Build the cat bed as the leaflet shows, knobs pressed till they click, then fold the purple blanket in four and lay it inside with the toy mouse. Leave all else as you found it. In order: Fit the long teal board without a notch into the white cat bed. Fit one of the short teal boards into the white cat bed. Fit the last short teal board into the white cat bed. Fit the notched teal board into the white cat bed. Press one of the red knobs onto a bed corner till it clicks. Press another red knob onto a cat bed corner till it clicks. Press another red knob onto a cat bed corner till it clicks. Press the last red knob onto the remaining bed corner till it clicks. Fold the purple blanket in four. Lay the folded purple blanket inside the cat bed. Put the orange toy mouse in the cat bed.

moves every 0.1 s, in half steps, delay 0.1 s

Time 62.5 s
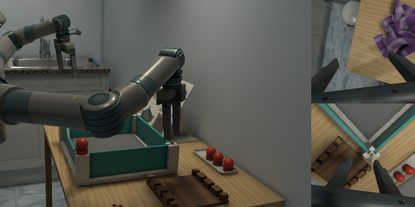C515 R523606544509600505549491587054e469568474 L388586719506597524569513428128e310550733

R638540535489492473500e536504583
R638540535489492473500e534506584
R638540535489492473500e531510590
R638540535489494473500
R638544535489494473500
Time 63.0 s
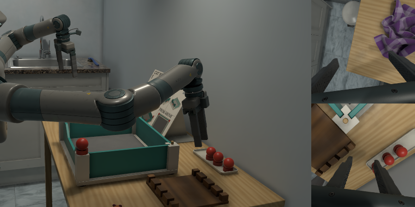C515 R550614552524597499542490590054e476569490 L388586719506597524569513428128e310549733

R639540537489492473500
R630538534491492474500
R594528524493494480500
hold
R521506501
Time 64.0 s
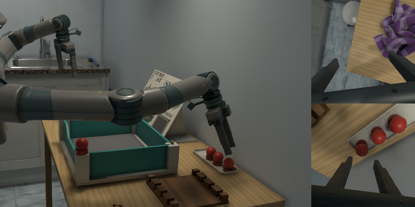C515 R576622559540592495537490592054e481572513 L388586719506597524569513428128e310550733

R500532497499500498500
R502564496
R502584496
R500578497
R499552498
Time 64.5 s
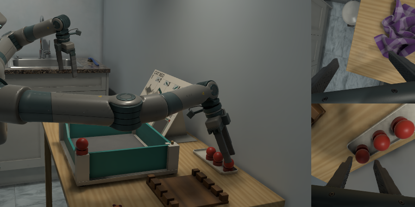C515 R576632559540591494537490593054e481576512 L388586719506597524569513428128e310550733

R497526500502500499500
hold
R499502498502500499460
R499500498500500500460
R499500498500500500460
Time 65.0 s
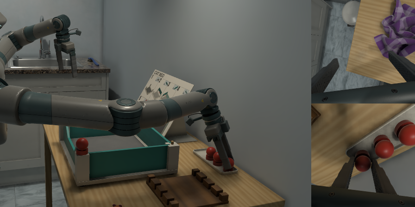C515 R576637559541591494537489592038e481580511 L388586719506597524569513428128e310550733

R499500498500500500490
R499492498500500500490
R499454498500500500490
R493410498
R472382496500494500500
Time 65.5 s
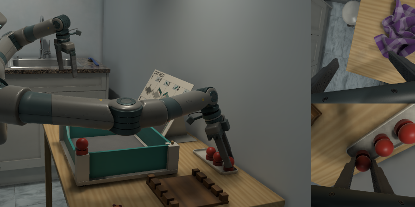C515 R577634559541591494537489592037e481580511 L389587719506597524569513428128e310550733

R446382491500486500500e492448450
R413404486500476500500e482460408
R387426481500470500500
R369440480501464502500
R361448480500462503500
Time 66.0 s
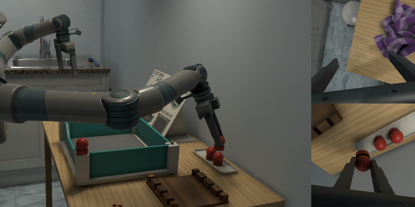C515 R563614557542591500524489596037e478571499 L388586719506597524568513428128e310550733

R359448480500462503500
R359448480500462503500
R359448480500462503500
R361456480500462503500
R384482483500468503500
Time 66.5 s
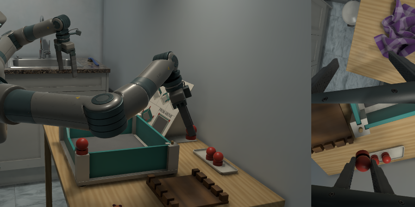C515 R536603553541591510499489599037e471569476 L388586719506597524569513428128e310550733

R412512487500476503500
R447522493
hold
hold
hold
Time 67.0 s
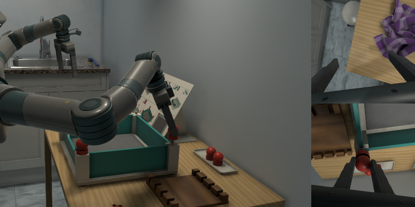C515 R522604551538591515486489598037e465570466 L389586719506597524569513428128e310550733

hold
hold
R499502498500498500500
R498508497
R498514497
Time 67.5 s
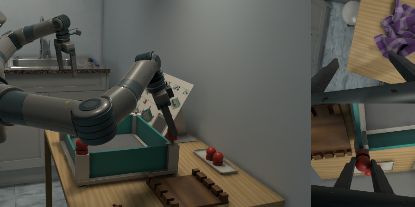C515 R522605551538591515485489598037e465570466 L388586719506597524568513428128e310550733

R498520497
R499526498
R500530500
R500534500
R501532502
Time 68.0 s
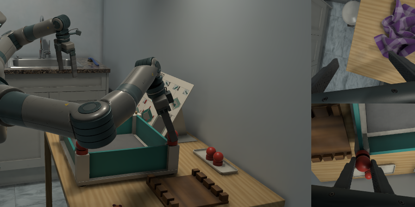C515 R522609551538591516485489598037e465572465 L388586719506597524569513428128e310550733

R500532500
R500528500
R496514498
R495500496
R493498498
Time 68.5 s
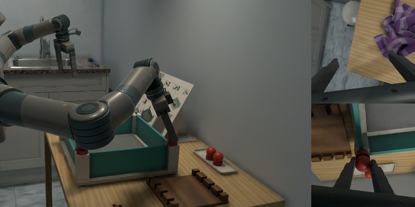C515 R522610551540590516485489598037e464573464 L388587719506597524569513428128e310550733

hold
hold
hold
hold
R493494498
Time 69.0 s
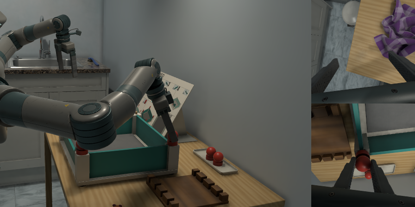C515 R522610551539591516485489598037e464573465 L389586719506597524569513428128e310550733

R493492498
hold
hold
R493496498
R494498499498500501517
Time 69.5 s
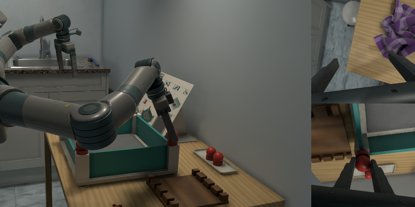C515 R522610551538591516485489598037e464573465 L389586719506597524569513428128e310550733

hold
R496500498
hold
R500494500
R500456500
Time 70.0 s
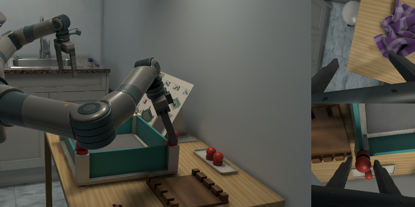C515 R522610550538591515485490598054e465573465 L388586719506597524569513428128e310550733

R503416500
R524402512501506502500
R549414525500514503500
R578454536499522506500e544466587
R595496545498528507500
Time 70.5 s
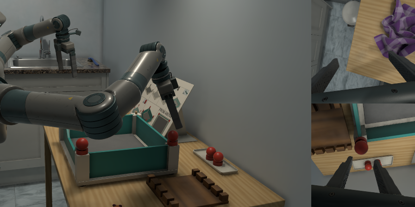C515 R526596553537592514489489599054e468568471 L388586719506597524569513428128e310550733

R598538546499532508500
R594568544499534508500
R588588539498534507500
R586596537499534506500
R588592539499534506500
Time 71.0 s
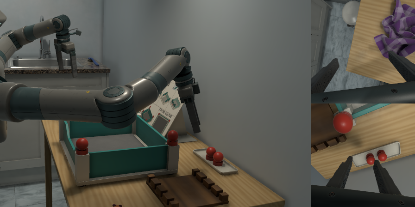C515 R545605562533594505512490599054e476567490 L389587719506597524568513428128e310549733

R592586541499534506500
R592568541499532506500
R586556540498528504500
R574540534498524504500
R550526522
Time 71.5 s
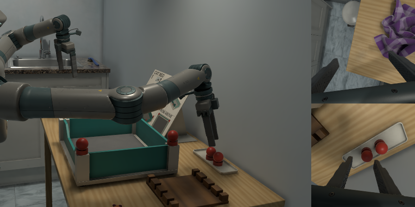C515 R563620571527596498533492594054e481571514 L388587719506597524569513428128e310549733

hold
hold
hold
hold
hold
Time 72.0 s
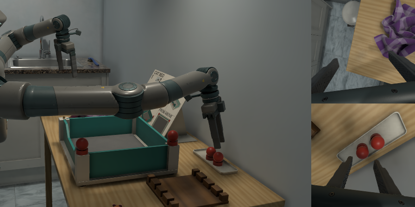C515 R568622573527596496538493592054e481571526 L388586719506597524568513428128e310549733

R500532497500500497500
R502564496
R502584496
R500580497
R499554498
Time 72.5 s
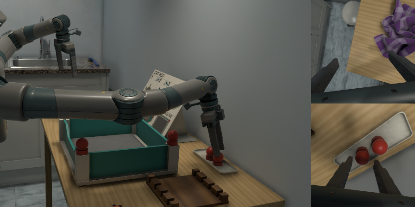C515 R569632573528596496538493592054e481575525 L388586719506597524569513428128e310549733

hold
hold
R498502497500500500460
R498500497500500500460
R498498497500500500462
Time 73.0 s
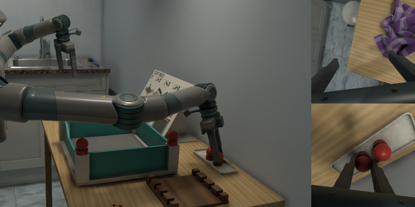C515 R569637573528596496538493592037e481579525 L388586719506597524569513428128e310549733

hold
R499492498e498492507
R499452498e500470510
R494408502e499446511
R475386517500496500500
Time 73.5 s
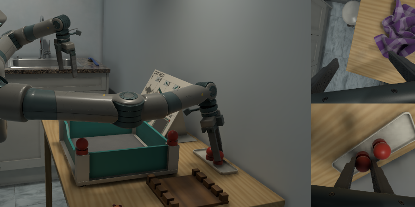C515 R569634573528596496538493592037e481578524 L389587719506597524569513428128e310549733

R451392538500492500500
R423420561500486500500
R403444577500482500500
R390462587500480500500
R385468590501480502500
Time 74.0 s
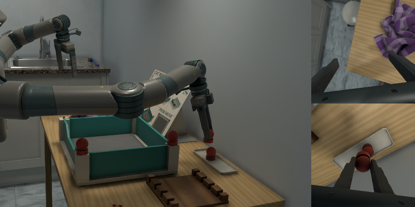C515 R557617583529596498531492595037e481570522 L388587719506597524569513428128e310549733

R383470594501480502500e499492516
R382472596500480503500e499488528
R382472596500478503500e498486534
R382470596500478503500
R382472596501478502500
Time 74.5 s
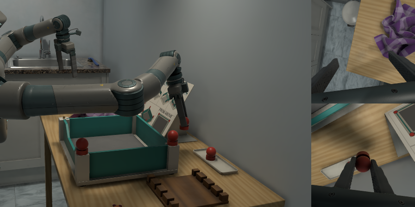C515 R534611601529596502517493598037e481568524 L388587719506597524569513428128e310549733

R381472594501480502500
R383472594501480502500
R382470593500480500500
R383470594500478500500e488466567
R383470594500478500500e484452568
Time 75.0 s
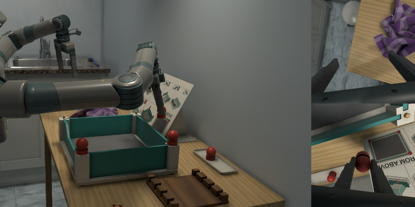C515 R510605621528596506503493600037e480565534 L388587719506597524569513428128e310549733

R384470592501478502500e482454575
R387476589501480502500e480468579
R406500575500484503500
R429522555501488502500
R457528530501492502500
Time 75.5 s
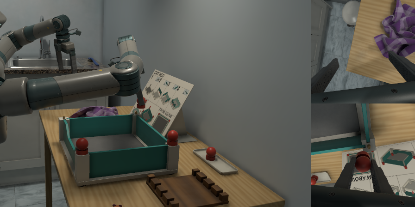C515 R489602638527596510489493599037e477558548 L388587720506597524569513428128e310550733

R478518514
hold
hold
hold
hold
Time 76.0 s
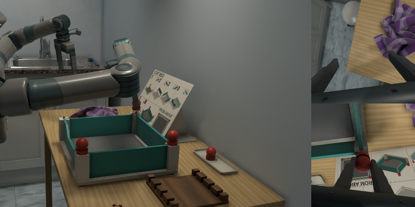C515 R485605641526596511487492599037e476560552 L388586719506597524569513428128e310550733

hold
hold
R501498494
hold
R501498494
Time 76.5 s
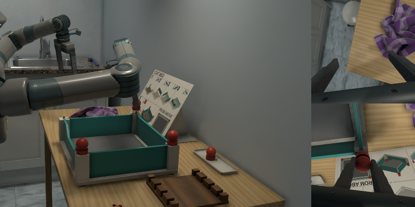C515 R485605641526596511487492599037e476560552 L388587720506597524569513428128e310550733

hold
hold
hold
R499502496
R498506494
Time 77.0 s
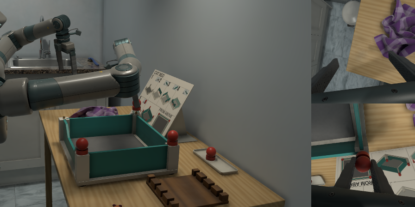C515 R485605641526596511487492599037e476560551 L388587720506597524569513428128e310550733

R498514494498500501500
R496520495
R498526497
R499530498
R500534497
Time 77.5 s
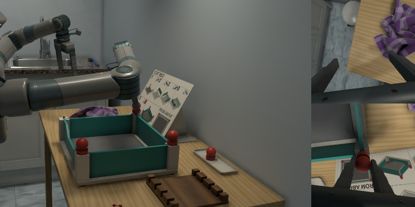C515 R485609641526596510487493599037e476562551 L388587720506597524569513428128e310550733

R503532498
R502530496
R500528497
R499514496
R496500495
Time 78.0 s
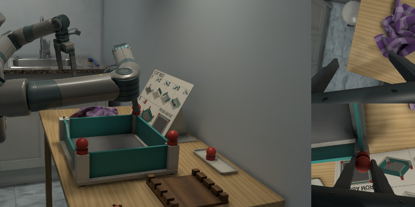C515 R485610641527596512487492599037e477564551 L388586719506597524569513428128e310550733

R496496495
hold
hold
hold
hold
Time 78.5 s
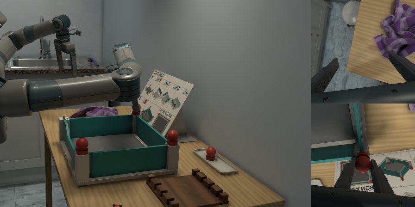C515 R485610641525596511487492599036e477563551 L388587720506597524568513428128e310550733

hold
R496494495
R496492495
hold
hold
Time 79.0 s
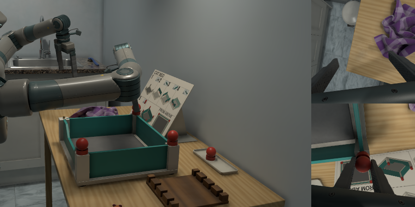C515 R485610641525596511487492599036e477563551 L388587720506597524569513428128e310550733

R498494494
R499498496499500498517
hold
R498500497
R499500498
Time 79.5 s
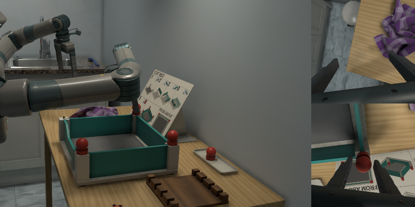C515 R485610640526596511487492599053e477563550 L388586719506597524569513428128e310550733

R499494498
R500454497
R502414493
R526400478500504500500e490426490
R553414457500510500500e493422470
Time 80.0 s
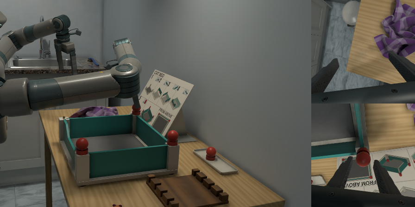C515 R485603640526596510487493599053e476560551 L388587720506597524569513428128e310550733

R583444437500516500500
R602472422500518500500
R612496416500520500500
R614512415500522500500
R613526414500522500500
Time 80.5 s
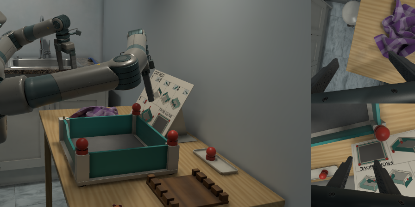C515 R503594628527596507498493600053e477551542 L388587719506597524568513428128e310550733

R611536415500522500500e511526449
R610544416500522497500e510526454
R608550417500522497500
R608554417499522498500
R606556419500522500500
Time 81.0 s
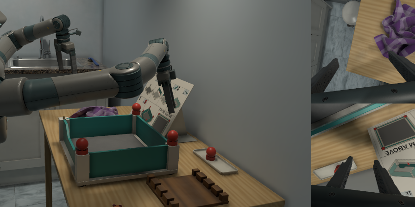C515 R525603612527596503513493599053e479556532 L388587719506597524569513428128e310550733

R606554419500522500500
R606554419502522499500
R606554419500520497500
R606554419500520497500
R606556419499522498500
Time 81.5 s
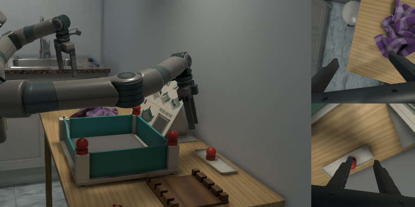C515 R547614597527596499528493596053e480563528 L388587719506597524569513428128e310550733

R600552423499520498500
R572538442499516498500
R538520468500508497500
hold
R502500493
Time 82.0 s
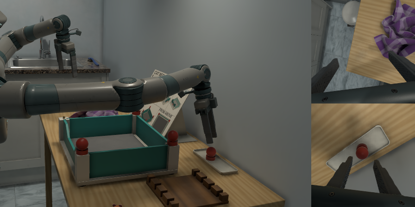C515 R563622585527596496538493592053e480568532 L388587719506597524569513428128e310550733

hold
hold
hold
hold
R497498500
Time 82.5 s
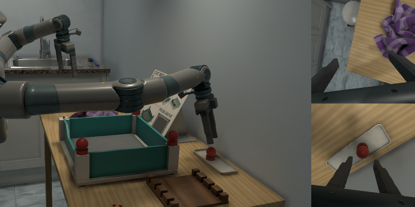C515 R563623585527596496538493592053e481568532 L388587719506597524569513428128e310550733

hold
hold
R497532500
R500564500
R499582498
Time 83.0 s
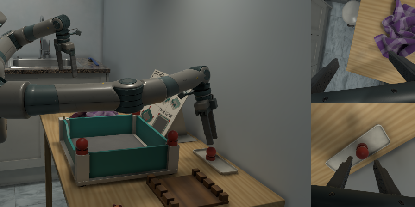C515 R563625585527596496538493592053e481568532 L388586719506597524569513428128e310550733

R499578498
R499552498
hold
R497508500
R497502500500500500460
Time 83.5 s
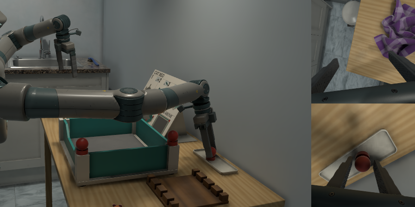C515 R563637585527596496538493592053e481576531 L388587719506597524568513428128e310550733

R496500498500500500460
R498498497500500500460
R498498497500500500490
R499490498500500500490
R499452498500500500490
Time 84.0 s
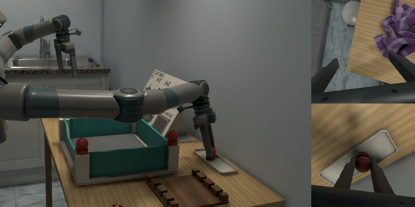C515 R563637585527596496538493592037e481576531 L388587719506597524569513428128e310550733

R494408499
R472386503502506499500e498438494
R442388507500512500500
R406412512500518500500
R379434517501524502500
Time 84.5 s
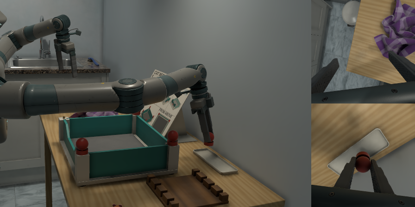C515 R558620586528596495541493591037e481568529 L388587719506597524569513428128e310550733

R365452518501526502500
R356460519500528503500
R355462521500530503500e497478482
R353464522500530503500e493456488
R350466521500530503500e490436497
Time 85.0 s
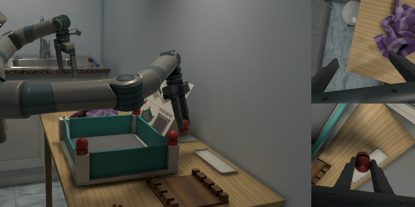C515 R532610590527596491557492582037e481563520 L388587719506597524569513428128e310550733

R350470521500530503500e487426503
R349472520500530503500e484422512
R349476520500530503500e480416520
R347478521500530503500e479422529
R347480521500530503500e475418537
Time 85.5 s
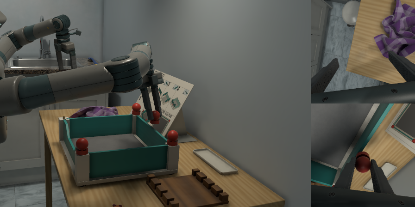C515 R503605595525596486572492569037e478549520 L388587719506597524569513428128e310550733

R347482521500530503500e474426542
R349482523500530503500
R349484523500530503500
R349486523500530503500
R347486524500530503500e477460568
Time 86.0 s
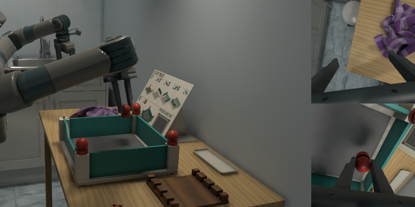C515 R473601600521596481584492553037e473535527 L388587720506597524569513428128e310550733

R347488524500530503500e472458572
R347490524500530503500
R346494522501530502500
R346496522501530502500
R346498522501530502500
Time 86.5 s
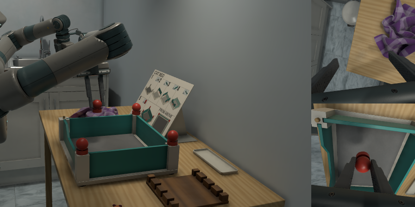C515 R443599604517596477593492535037e467526541 L388587720506597524569513428128e310550733

R345498525500530503500e449460592
R350502524500530503500
R376522519500524503500
R408540515501518502500
R445538507
